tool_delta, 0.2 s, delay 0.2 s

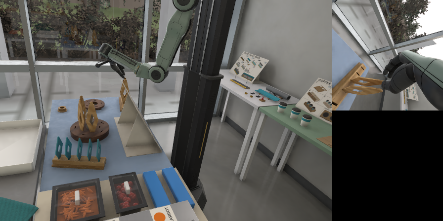R -253 491 1494, 51 83 21, -24 -9 97, 19, tips 19 37 149, 31 75 150, 9 75 150, -13 48 80. Base. Camera 1486, 5 44 90, 99 -11 0

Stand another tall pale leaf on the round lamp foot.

R508496539500500500501t500500500i500500500m500500499r500500500 B500500500
